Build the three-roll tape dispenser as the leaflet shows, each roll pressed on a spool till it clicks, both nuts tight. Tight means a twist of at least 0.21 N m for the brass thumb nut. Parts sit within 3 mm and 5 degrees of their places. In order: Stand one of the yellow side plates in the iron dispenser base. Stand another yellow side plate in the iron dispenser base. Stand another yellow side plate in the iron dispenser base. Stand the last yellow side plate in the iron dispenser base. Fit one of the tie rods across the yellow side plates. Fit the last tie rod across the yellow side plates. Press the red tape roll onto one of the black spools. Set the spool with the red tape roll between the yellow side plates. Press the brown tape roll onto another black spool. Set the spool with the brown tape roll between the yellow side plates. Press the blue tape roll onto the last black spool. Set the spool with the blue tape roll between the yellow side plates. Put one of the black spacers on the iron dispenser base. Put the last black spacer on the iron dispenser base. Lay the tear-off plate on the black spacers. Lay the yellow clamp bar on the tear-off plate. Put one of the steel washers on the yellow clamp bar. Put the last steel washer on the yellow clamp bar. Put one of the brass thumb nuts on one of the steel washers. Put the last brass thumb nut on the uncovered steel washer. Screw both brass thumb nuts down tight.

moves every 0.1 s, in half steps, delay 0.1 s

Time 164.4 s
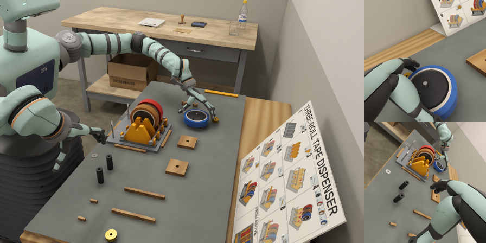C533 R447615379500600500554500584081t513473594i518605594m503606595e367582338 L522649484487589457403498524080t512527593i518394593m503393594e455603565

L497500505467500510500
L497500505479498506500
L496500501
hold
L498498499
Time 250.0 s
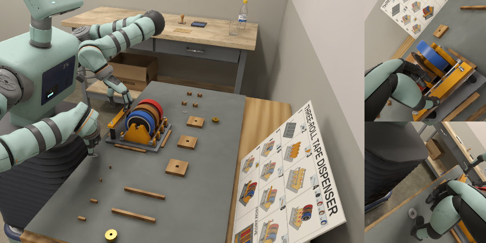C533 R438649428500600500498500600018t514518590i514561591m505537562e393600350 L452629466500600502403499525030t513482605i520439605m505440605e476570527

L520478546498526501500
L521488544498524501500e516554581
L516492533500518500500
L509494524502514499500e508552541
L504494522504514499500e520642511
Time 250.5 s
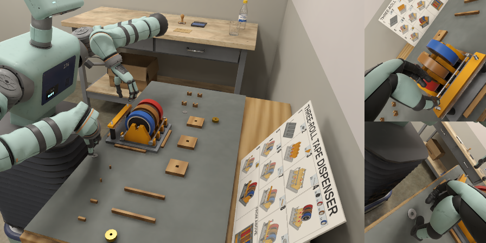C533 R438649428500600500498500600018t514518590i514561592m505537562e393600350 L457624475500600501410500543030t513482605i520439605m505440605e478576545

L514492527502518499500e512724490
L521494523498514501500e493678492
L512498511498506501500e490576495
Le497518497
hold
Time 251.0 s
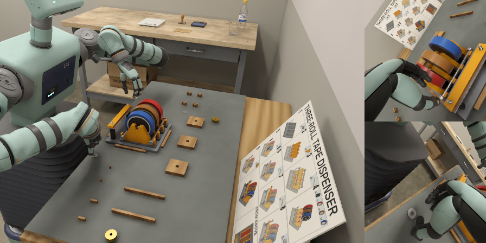C533 R438649428500600500498500600018t514518590i514561592m505537562e393600350 L460623480499600501415499553030t513482605i520439605m505440605e479612546

hold
hold
hold
R499498502
R497508505
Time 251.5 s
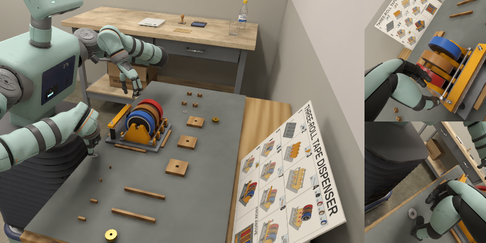C533 R438649428500600500498500600018t514518590i514561592m505537562e393600350 L460623480500600501415499553030t513482605i520439605m505440605e479611546

R497520505
R499526504
R499528502
R499522502
R499516502
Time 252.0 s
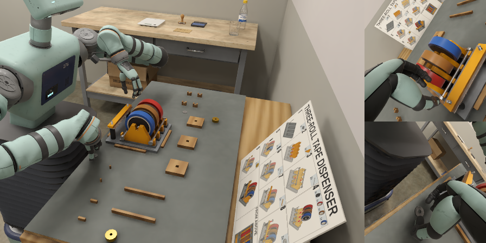C533 R438655428500600500498500600018t514518590i514561592m505537562e394604350 L460623480500600501415499553030t513482605i520439605m505440605e479611546

hold
R498500501498498501500
L498498501
R498500501500500500500i500501501
hold
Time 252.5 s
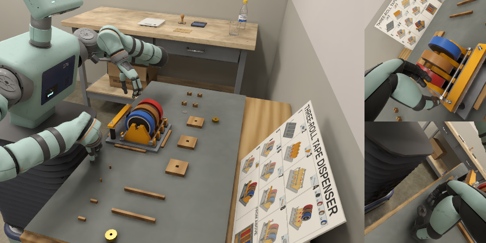C533 R438657428500600500498500600018t514518590i514560591m505537562e394605351 L460623480500600501415499553030t513482605i520439605m505440605e479611546

hold
Rt501503500i500498501
Rt501505500i500496501
hold
Ri500495500
Rt500502500i501495500
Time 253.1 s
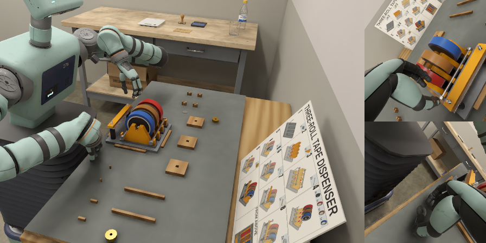C533 R438657429500600500498500600013t514522590i514559591m505537562e394605351 L460623480500600501415499553030t513482605i520439605m505440605e479611546

hold
R498500499t500502500i500496500
Rt500502500i500496501
Rt500502500i500496501
Rt500503500i500496501
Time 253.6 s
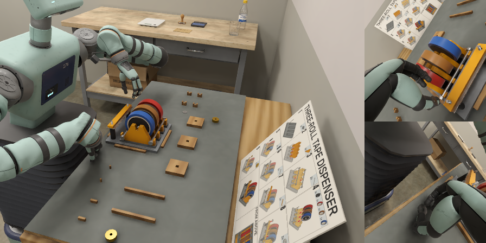C533 R438657428500600500498500600008t514525590i515554591m505537562e394605351 L460623480500600501415499553030t513482605i520439605m505440605e479611546

Ri500495500
Rt500500499i500499499
Rt500502498i500497498m500500498
Rm500500497
Ri501496499
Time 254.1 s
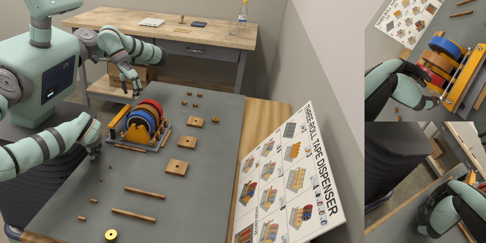C533 R438657428500600500498500600007t514525590i515553591m505537561e394605351 L460623480500600501415499553030t513482605i520439605m505440605e479612546

Rm500500497
hold
R498494499m500500498
R498488499
R498482501t500504499i500496499m500500499
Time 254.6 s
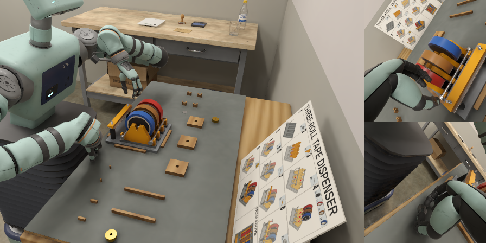C533 R438657428500600500498500600007t514525590i515553591m505537558e394605350 L460623480500600501415499553030t513482605i520439605m505440605e479611546

R499478502
R499474502t501505499i501494498m500500498
R499474502t501504499i501495498m500500497
R499482502t501502499i501497499
Rt501503499m500501500
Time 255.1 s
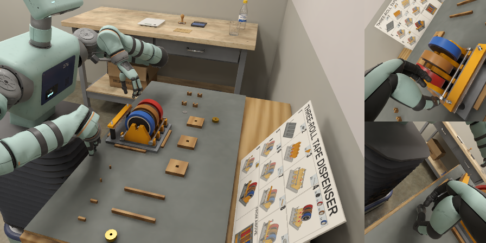C533 R438651428500600500498500600007t514525591i515552592m505537555e394602350 L460623480500600501415499553030t513482605i520439605m505440605e479611546

Ri500498499
Rm500500501
R499496502
R503482510
R508462521
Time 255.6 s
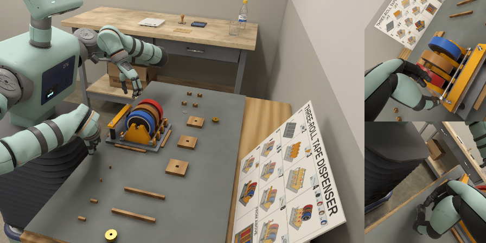C533 R438650429500600500498500600007t515525591i515552592m505537555e394601350 L460623480500600501415499553030t513482605i520439605m505440605e479611546

R516444533
R521432544
R529432556
R532440566
R533462568t500504499i500496499
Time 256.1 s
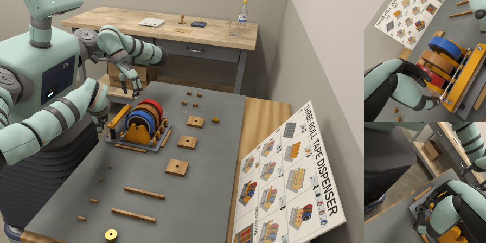C533 R444635440500600499498501600007t515525591i515552592m505537555e407598355 L460623480500600502415499553030t513482605i520439605m505440605e479611546

R530486558t500504498i501496498
R517508535t500505498i501495498m500501499
R503520512m500501498
R496516501
Rt501503499i501497499
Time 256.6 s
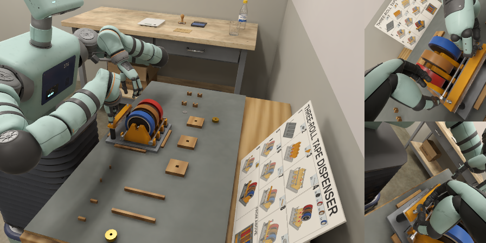C533 R450634450500600500498500600007t514525591i515552592m505538554e421599363 L460623480500600501415499553030t513482605i520439605m505440605e479611546

Rm500499501
Ri500497498
Rm500499502
R500498500
R500500500
